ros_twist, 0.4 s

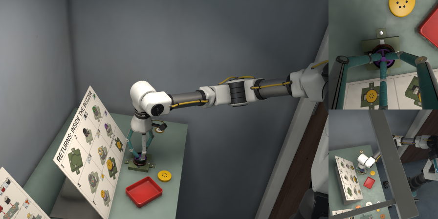R 618 -163 842, 0 0 -100, 46 89 0, 9, tips 0 -10 199, 10 6 200, -9 5 200. Base. Camera 307 753 1749, 20 -80 -57, -95 -30 8

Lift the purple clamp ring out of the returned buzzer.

twist: {linear: {x: -0.001, y: -0.001, z: 0.012}, angular: {x: 0.00, y: 0.00, z: 0.00}}
gripper: {position: 0.000}
thumb: {thumb_x: 0.000, thumb_y: 0.000, thumb_z: 0.000}
index: {index_x: 0.003, index_y: 0.001, index_z: 0.001}
middle: {middle_x: 0.000, middle_y: 0.000, middle_z: 0.000}
cmd_vel: {linear: {x: 0.000, y: 0.000}, angular: {z: 0.000}}
